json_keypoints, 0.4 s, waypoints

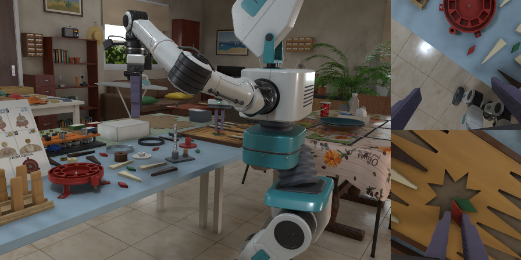R 500 -518 45, 0 0 -100, 98 22 0, 19. L 360 420 271, 0 0 -100, 56 -83 0, 128. Base. Camera -293 1272 427, 46 -87 -20, -88 -47 3
{"right": {"points": [500.1, -518.2, 165.1, 480.6, -522.6, 45.1, 519.0, -513.9, 45.0]}, "left": {"points": [359.1, 420.0, 390.9, 401.3, 359.1, 271.0, 317.8, 481.3, 270.9]}, "base": [0.0, 0.0, 0.000]}

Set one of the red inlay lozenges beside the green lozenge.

{"right": {"points": [500.4, -518.5, 158.8, 485.4, -521.4, 38.9, 514.3, -515.2, 38.7]}, "left": {"points": [360.0, 420.0, 390.6, 400.8, 358.8, 270.4, 318.3, 481.7, 270.9]}}
